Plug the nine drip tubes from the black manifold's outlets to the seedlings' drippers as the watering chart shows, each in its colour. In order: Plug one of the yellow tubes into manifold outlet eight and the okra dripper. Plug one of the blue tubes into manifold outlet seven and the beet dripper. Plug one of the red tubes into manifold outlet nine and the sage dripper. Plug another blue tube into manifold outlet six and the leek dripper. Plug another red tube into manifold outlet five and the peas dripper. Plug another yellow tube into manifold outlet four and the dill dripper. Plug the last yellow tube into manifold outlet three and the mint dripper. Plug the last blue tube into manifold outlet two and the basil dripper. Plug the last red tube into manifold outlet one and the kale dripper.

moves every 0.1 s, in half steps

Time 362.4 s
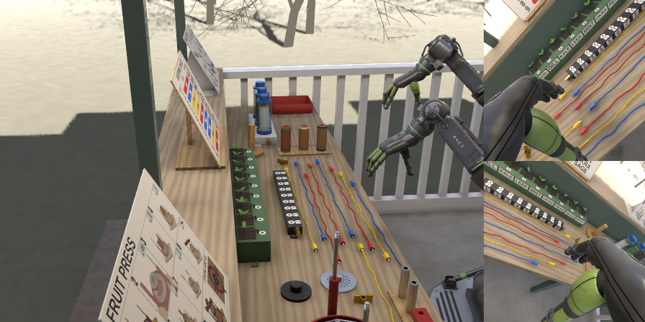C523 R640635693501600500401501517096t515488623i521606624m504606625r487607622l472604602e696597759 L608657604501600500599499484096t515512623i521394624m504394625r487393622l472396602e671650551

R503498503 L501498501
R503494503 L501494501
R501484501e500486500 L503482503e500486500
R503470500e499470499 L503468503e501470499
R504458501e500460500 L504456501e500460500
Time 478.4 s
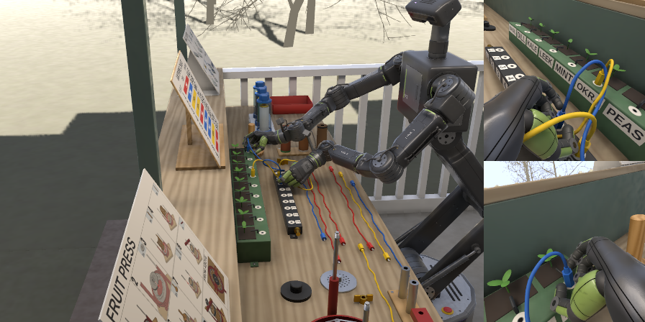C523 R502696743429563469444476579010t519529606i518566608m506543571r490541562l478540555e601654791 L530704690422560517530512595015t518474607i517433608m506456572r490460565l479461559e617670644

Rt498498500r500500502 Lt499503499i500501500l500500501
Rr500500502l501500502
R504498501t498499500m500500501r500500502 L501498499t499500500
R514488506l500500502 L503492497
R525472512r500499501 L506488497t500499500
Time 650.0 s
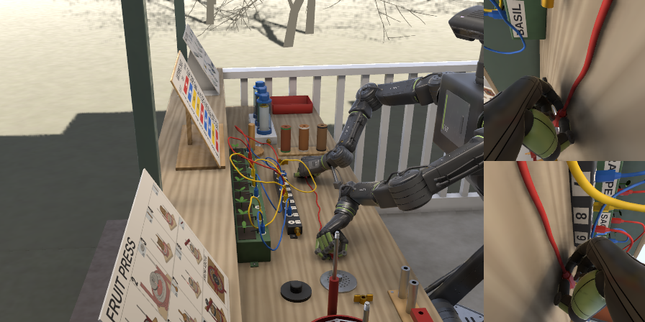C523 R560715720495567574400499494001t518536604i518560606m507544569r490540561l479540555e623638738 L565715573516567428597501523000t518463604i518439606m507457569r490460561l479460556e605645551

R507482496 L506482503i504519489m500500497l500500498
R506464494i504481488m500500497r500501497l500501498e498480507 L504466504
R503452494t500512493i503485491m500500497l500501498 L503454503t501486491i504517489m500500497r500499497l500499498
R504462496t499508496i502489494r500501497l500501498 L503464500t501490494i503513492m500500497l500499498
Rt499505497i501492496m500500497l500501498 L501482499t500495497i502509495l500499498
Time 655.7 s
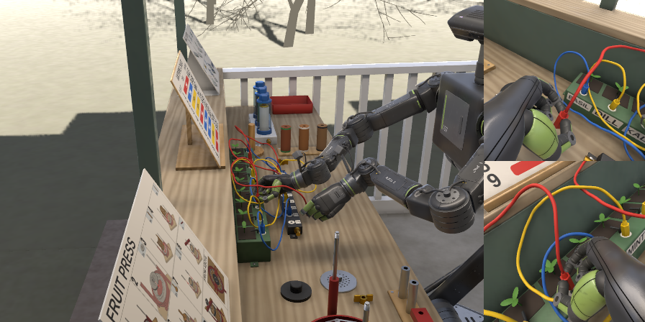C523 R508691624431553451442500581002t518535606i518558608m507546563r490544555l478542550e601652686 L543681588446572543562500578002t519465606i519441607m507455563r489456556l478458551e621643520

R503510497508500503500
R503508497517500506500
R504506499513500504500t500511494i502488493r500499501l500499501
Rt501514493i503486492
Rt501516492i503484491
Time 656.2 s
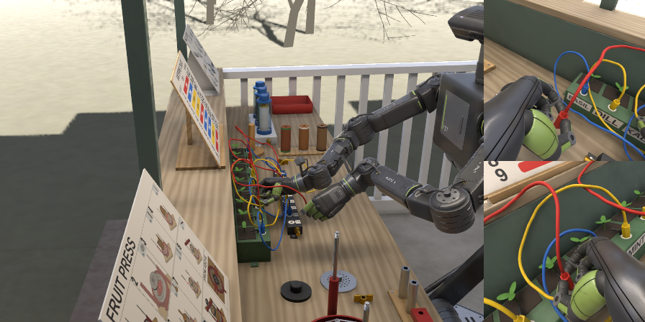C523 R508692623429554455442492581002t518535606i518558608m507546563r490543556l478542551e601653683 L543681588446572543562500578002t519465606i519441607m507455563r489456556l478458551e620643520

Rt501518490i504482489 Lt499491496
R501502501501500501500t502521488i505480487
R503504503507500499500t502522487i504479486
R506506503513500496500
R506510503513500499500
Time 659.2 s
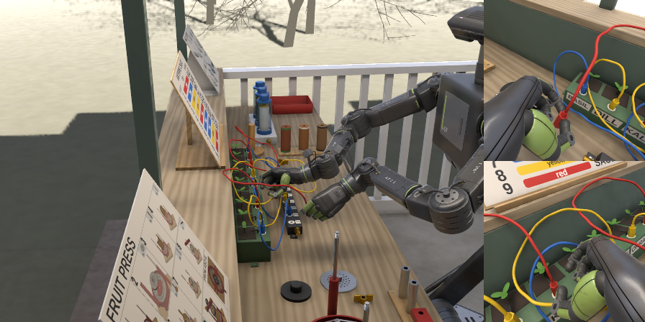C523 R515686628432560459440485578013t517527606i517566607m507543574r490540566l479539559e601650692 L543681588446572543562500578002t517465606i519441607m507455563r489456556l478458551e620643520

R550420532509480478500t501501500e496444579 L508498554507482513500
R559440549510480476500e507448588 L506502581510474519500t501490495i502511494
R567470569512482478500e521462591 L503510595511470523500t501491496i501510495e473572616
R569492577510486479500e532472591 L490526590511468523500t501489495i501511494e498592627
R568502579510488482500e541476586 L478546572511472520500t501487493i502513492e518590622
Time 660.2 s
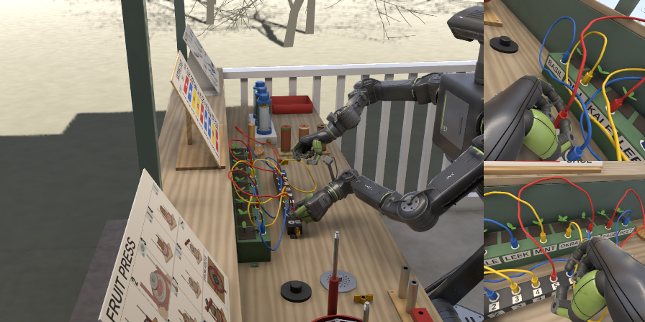C523 R552677666470587461418498557012t518528606i517566607m507543574r490540566l479539559e620632737 L534699618418551527532500595001t518464605i519441607m507455563r489456556l478458551e618668564

R539502540506494489500 L499504499t502482490i504518488
R521500519504496493500 Lt501487493i503515491m500500499l500499500
Lt500491496i502511494m500500498r500500499l500499499
Lt500492496i502510495m500500499
Ll501500500
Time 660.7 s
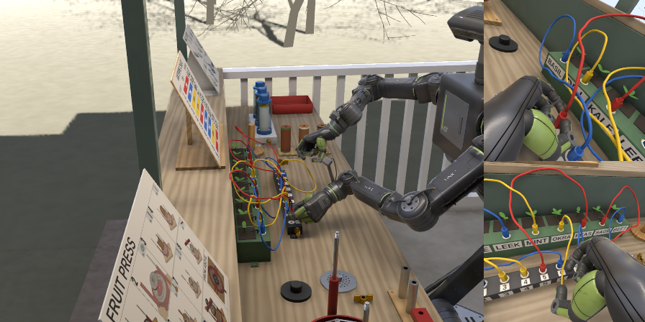C523 R555678670475589462417500555012t518528606i517566607m507543574r490540566l479539559e625630742 L534699618418551528532500595002t518465606i518441608m507455561r489456555l477457550e618668564

Lt500492496m500500501
hold
hold
R503498497 L501498496
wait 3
L501502499
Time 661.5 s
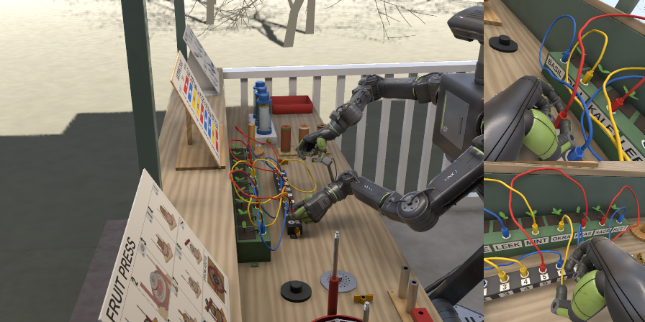C523 R556678670475589462417500555012t518528606i517566607m507543574r490540566l479539559e625630742 L534699618418551528532500595002t518465606i518441608m507454562r489456555l478458550e618668564

L501506499
L501508499
L501508499499500501500
L503510500491500503500e512514516
L504510501486500505500
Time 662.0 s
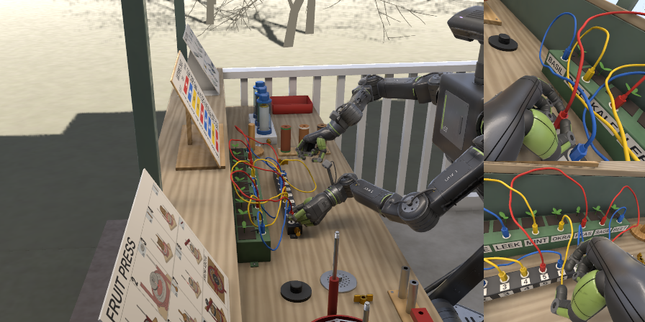C523 R556678670475589462417500555012t518528606i517566607m507543574r490540566l479539559e625630742 L534702618418551526532503595002t518465606i518441608m507454562r489456555l478458550e619670565

L504506501
L503504500497500500500t500489495i503512493r500500501
Lt500487493i503514491
Lt500485492i502515490
Lt501483490i500516489
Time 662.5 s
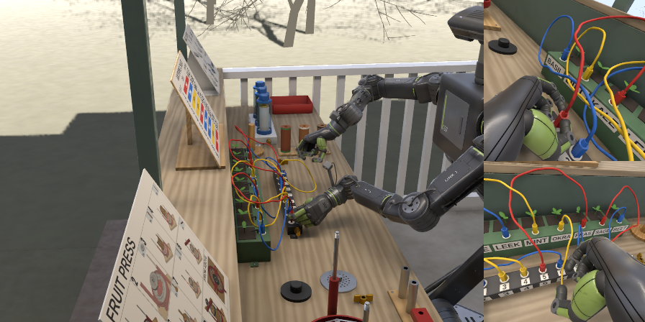C523 R556678670475589462417500555012t518528606i517566607m507543574r490540566l479539559e625630742 L534702618417551524532507594002t518465605i519441607m507454562r490456556l478458550e620671567

Lt502481489i503519487
Li504520486
hold
hold
L504504499496500496500
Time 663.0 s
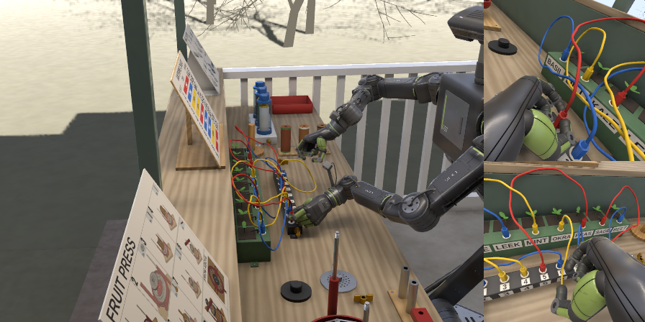C523 R556678670475589462417500555012t518528606i517566607m507543574r490540566l479539559e625630742 L534702618417551524532507594001t518464605i519441607m507454562r490456556l478458550e620671567

L506504497493500490500
L506506497495500489500
L504506499496500487500
L506504497496500487500
L506506497496500487500
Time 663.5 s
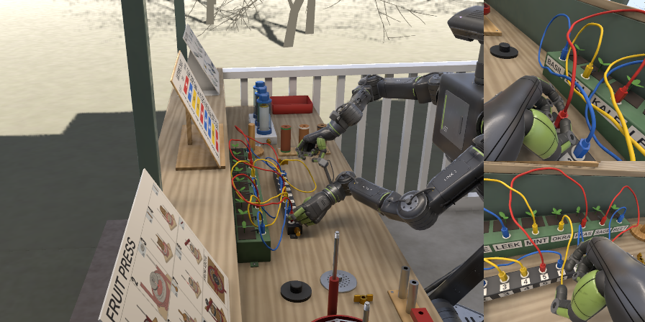C523 R556678670475589462417500555012t518528606i517566607m507543574r490540566l479539559e625630742 L534703618422559521533509594001t519464605i519441607m507454562r490456556l478458550e619670568

L506510497496498493500
L509516497494498497500
L509520497496500499500
L509522497
L509526497499500499500
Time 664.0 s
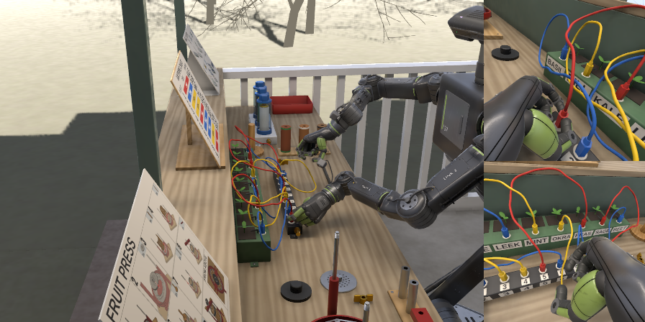C523 R556678670475589462417500555012t518528606i517566607m507543574r490540566l479539559e625630742 L534704618423561519533512594001t520464605i519441607m507454562r490456556l478458550e618670569

L507528499
L507522499
Lt500481488i503519487
hold
hold
L506508497
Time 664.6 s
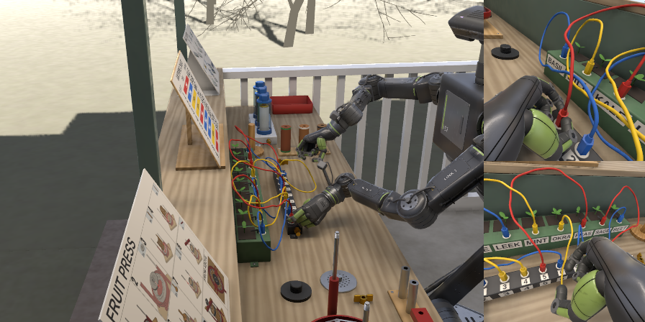C523 R556678670475589462417500555012t518528606i517566607m507543574r490540566l479539559e625630742 L534705618423561519533513594001t521464604i519441607m507454562r490456556l478458550e619670569

L504500499t499486492i502516491
L504498499t500495498i501506498
L504498499t500501500i500499500
Lt500503500i499497500
Lt500505500i499495500
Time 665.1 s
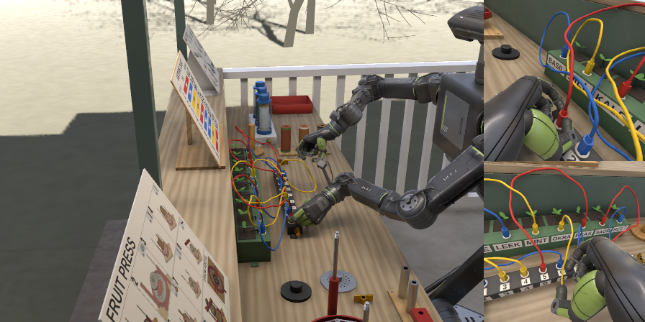C523 R556678670475589462417500555012t518528606i517566607m507543574r490540566l479539559e625630742 L534705618424562519533512594004t521465605i519439608m507454562r490456556l478458550e619670569

Lt498507501i499495499m500501505r500502503l501502503
Li499496500m500501506r500501503l500501503
Lt497503501m500500506r500501505l500501504
Lm500500506r500501503l500501503
Lm500501505r501503504l501503504
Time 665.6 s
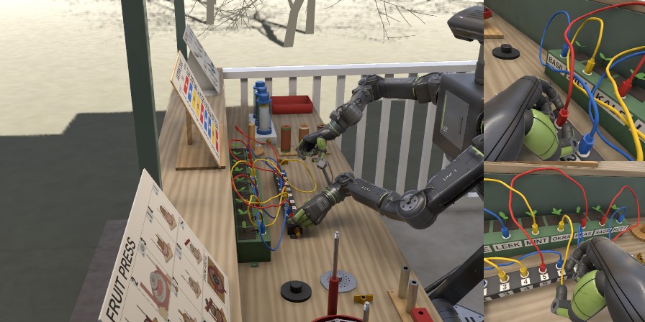C523 R556678670475589462417500555012t518528606i517566607m507543574r490540566l479539559e625630742 L535705618424562519533512594012t518472606i518434608m507455569r490458560l478459555e619670569

L504494496m500501504r500502504l501502503
R507496499 L517486492m500501503r500501505l501500504
R514496497 L533478485499502499500e502500470
R520498497 L547466468497508494500l501500502e505498436
R524498499 L556454449496518487500e510494407
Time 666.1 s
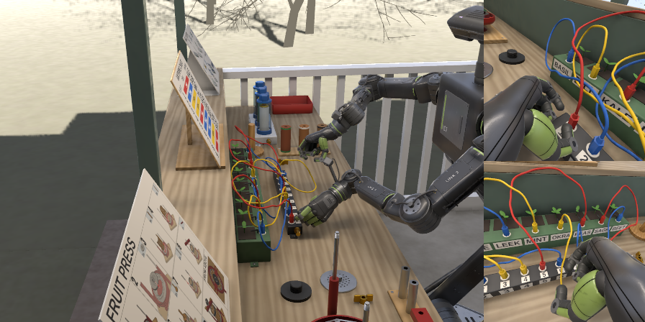C523 R558678670475589462417500555012t518528606i517566607m507543574r490540566l479539559e625630742 L541701615426564520536512593012t518472606i518434608m507457574r490460566l479461559e620670561

R524498499 L561450430495526480500e515482383
R524498499 L562444420490534476500e519464373
R524500499 L562444418489538474500e525452373
R524500499 L562444420489538474500e530442379
R524498499 L562444420489536474500e537432386
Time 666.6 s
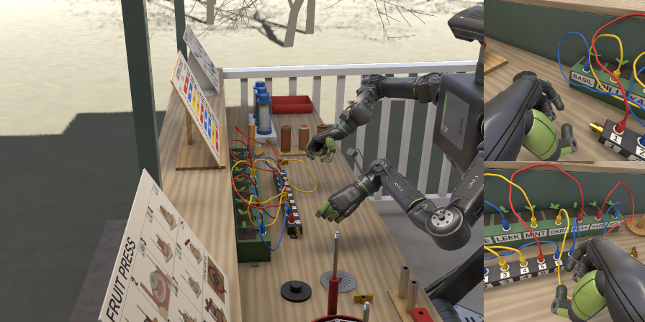C523 R563678670475589462417500555012t518528606i517566607m507543574r490540566l479539559e628630744 L557689597447578532561509579012t518472606i518434608m507457574r490460566l479461560e626660528

R523496500 L559444423489536474500e544426396
R520498500 L548454437493530479500e542434417
R514500500 L536468457496522484500
L519482476497512491500
R503498500
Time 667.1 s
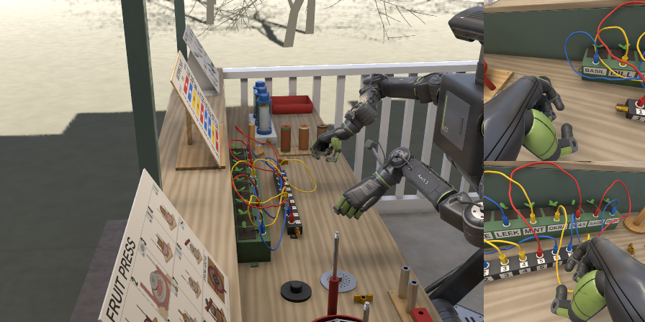C523 R568678670475589462417500555012t518528606i517566607m507543574r490540566l479539559e630630745 L571678580472589537580500559012t518472606i518434608m507457574r490460566l479461560e636646509

L500496500
hold
hold
hold
hold
